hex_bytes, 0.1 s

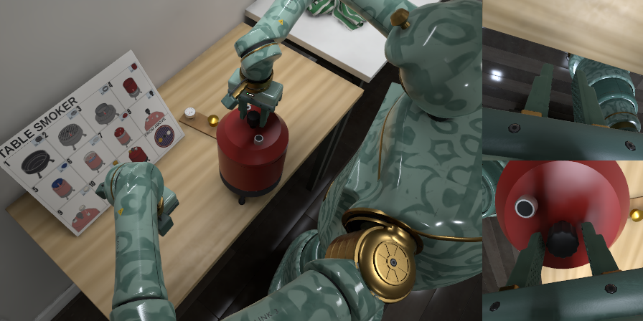R 35 701 540, -1 100 0, -89 0 45, 42. L -166 739 266, 0 100 -1, 58 1 81, 22. Base. Camera 1812, 1 86 51, 100 -1 0

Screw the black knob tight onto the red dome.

7FB8038028008008009F0800800800800800800CC8800800800
